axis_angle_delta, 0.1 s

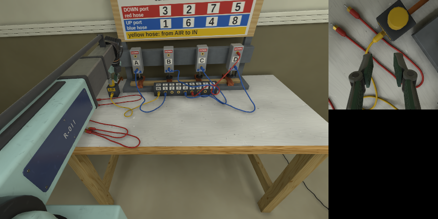R 837 99 144, 22 29 -93, 81 -59 0, 32. Base. Camera 27 -236 563, 78 4 -62, 2 -100 -5

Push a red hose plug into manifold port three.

position: -2.3 4.2 -2.6; rotation: -0.05 0.04 1.00 18.0
base: 0.0 0.0 0.0
